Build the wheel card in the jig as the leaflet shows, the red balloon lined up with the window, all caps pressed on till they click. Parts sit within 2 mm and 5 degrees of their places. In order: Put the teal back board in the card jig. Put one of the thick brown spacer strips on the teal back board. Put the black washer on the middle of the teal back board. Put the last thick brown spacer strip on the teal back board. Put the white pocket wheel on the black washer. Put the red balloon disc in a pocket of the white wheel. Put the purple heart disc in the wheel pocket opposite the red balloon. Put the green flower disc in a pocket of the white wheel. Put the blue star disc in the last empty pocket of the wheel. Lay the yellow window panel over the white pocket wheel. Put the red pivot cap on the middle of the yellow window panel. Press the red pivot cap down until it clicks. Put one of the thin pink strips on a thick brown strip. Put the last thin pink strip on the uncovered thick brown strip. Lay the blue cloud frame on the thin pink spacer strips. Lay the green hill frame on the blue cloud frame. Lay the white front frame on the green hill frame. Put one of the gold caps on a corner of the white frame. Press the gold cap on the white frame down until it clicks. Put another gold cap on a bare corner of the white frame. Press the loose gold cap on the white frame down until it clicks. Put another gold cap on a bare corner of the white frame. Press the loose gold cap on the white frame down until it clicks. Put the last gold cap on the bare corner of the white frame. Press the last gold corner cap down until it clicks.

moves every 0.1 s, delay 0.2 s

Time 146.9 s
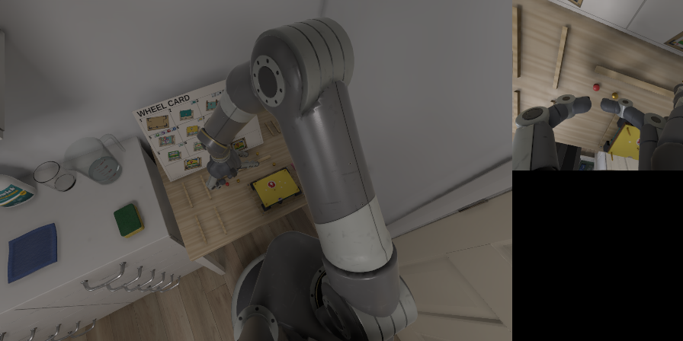C562 R465705347500600499575500566012t500479657i530623658m500515658r470621660e506551312 E520562

Rr500503497
Rr500503497
hold
R501501500r500503497
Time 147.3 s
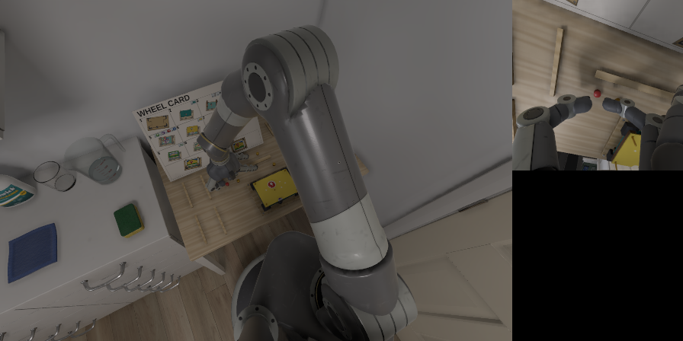C562 R465706347500600500576499566015t500479658i530625657m500518660r470619662e504553313 E520562

R500505500r500503497
R500510500r500503497
R500511500r500503497
R500510500
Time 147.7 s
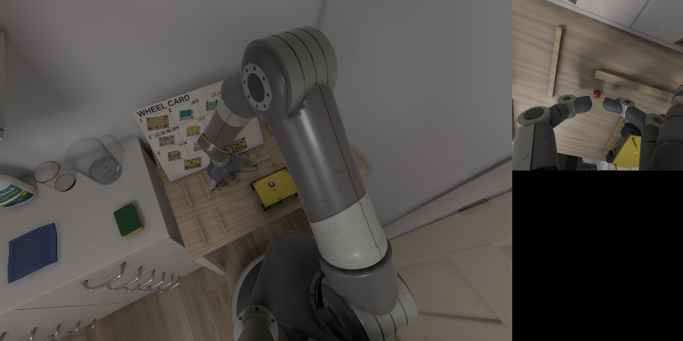C562 R465709347501600500576499566016t500479658i530625657m500518660r470617664e503554313 E520562

Rr500505496
R501501500
R501500500
Rr500505496
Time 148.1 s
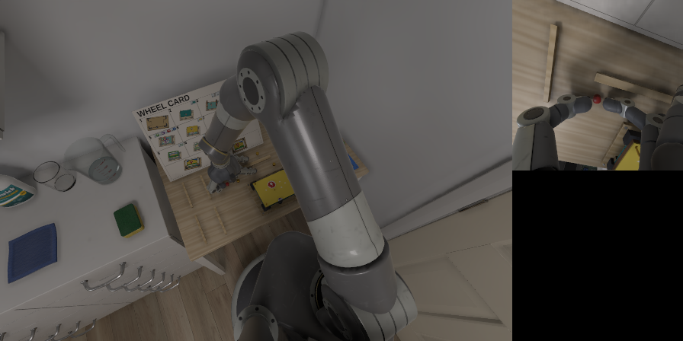C562 R465711347500600500575499566016t500479658i530625657m500518660r470618663e502556314 E520562

Rt500504500m500496500r500505496
R500500500t500505500m500495500
R500501500t500505500m500495500
Rt500504500m500495500
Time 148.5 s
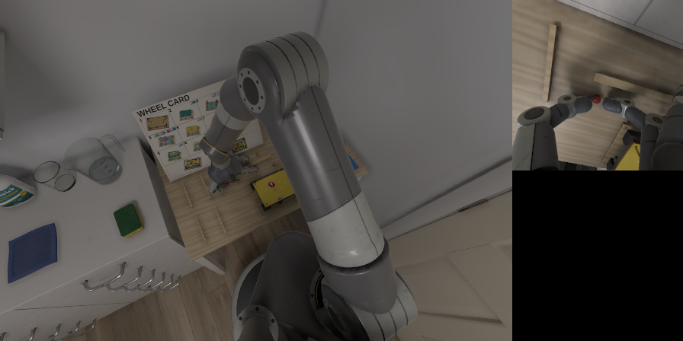C562 R465711347500600500575499566011t500481658i530625657m500516660r470623658e502556315 E520562

Rt500504500m500495500
Rt500499499m500499499
Rt500500499i500498502m500498498r500497503
Ri500496503r500495504
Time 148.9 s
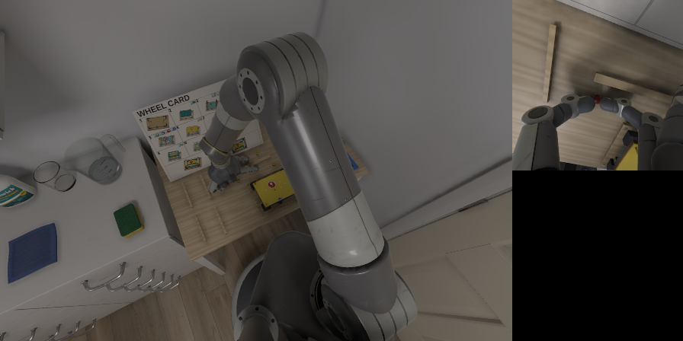C562 R465712347500600501575499566006t500484658i530625657m500513661r470625657e502556315 E520562

Rt500502499i500496504m500497499
R500498500i500497503
R500495500i500495504r500496503
R500490500i500497502
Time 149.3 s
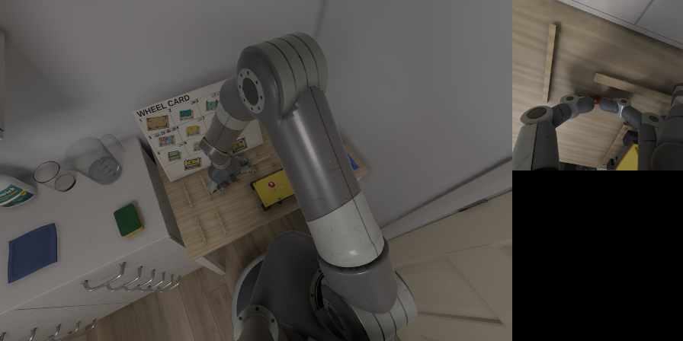C562 R465711347500600500575499566006t500483658i530621660m500513660r470620661e502556314 E520562

R502484499e511490497
R507477498e517484494
R515472497e520478489
R530474494e526476487
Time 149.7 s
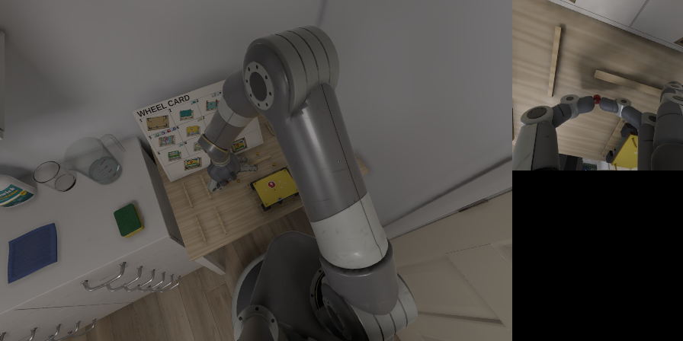C562 R468703346500600501575499566006t500483658i530613667m500513661r470617663e507551312 E520562

R545481492e531477488
R553490490e531481490
R554496490499500500500e529485493
R551499490
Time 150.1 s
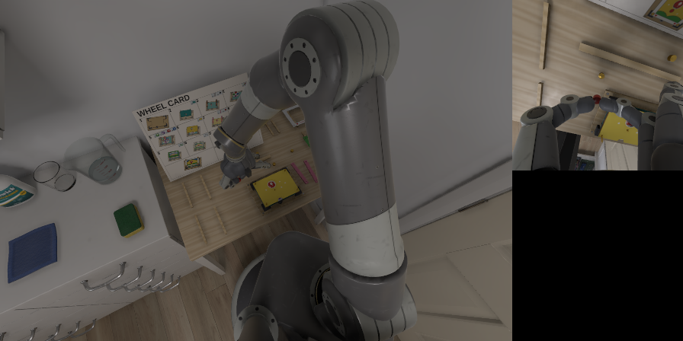C562 R487696342500600501575499566006t500483658i530613667m500513661r470617664e519541307 E520562

R547500491
R541500492
R533501494
R522506496
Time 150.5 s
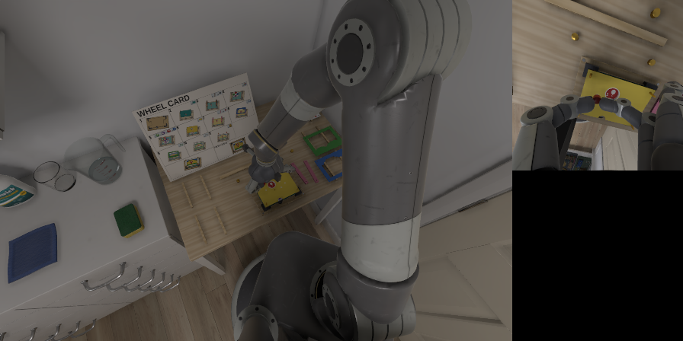C562 R505696339500600500575500566006t500483658i530613667m500513661r470616664e530537304 E520562

R512509498
R504506499
hold
hold
